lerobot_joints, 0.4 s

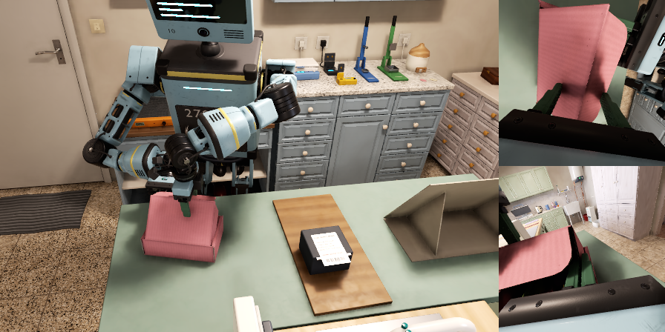R joints 58 30 -77 122 -31 -88 83, 498 -99 99, 98 -5 -20, -6 -100 -5, 2. L joints 123 6 -115 71 123 -80 -34, 503 16 148, -18 0 -98, -98 1 18, 72. Torso joints 476. Base. Camera 1316 277 870, -81 -9 -57, -12 99 2
{"right_j1.pos": 57.6, "right_j2.pos": 29.6, "right_j3.pos": -77.1, "right_j4.pos": 121.9, "right_j5.pos": -31.3, "right_j6.pos": -88.3, "right_j7.pos": 83.1, "right_grip.pos": 2, "left_j1.pos": 123.5, "left_j2.pos": 5.7, "left_j3.pos": -114.5, "left_j4.pos": 70.9, "left_j5.pos": 122.6, "left_j6.pos": -80.4, "left_j7.pos": -34.2, "left_grip.pos": 66, "t1.pos": 476.5, "forward.pos": 0.0, "left.pos": 0.0, "turn_left.pos": 0.0}

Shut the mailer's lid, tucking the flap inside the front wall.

{"right_j1.pos": 57.5, "right_j2.pos": 29.7, "right_j3.pos": -77.0, "right_j4.pos": 122.0, "right_j5.pos": -31.5, "right_j6.pos": -88.1, "right_j7.pos": 83.5, "right_grip.pos": 13, "left_j1.pos": 123.3, "left_j2.pos": 5.6, "left_j3.pos": -114.6, "left_j4.pos": 70.8, "left_j5.pos": 122.7, "left_j6.pos": -80.5, "left_j7.pos": -34.3, "left_grip.pos": 66, "t1.pos": 476.3, "forward.pos": 0.0, "left.pos": 0.1, "turn_left.pos": 0.0}
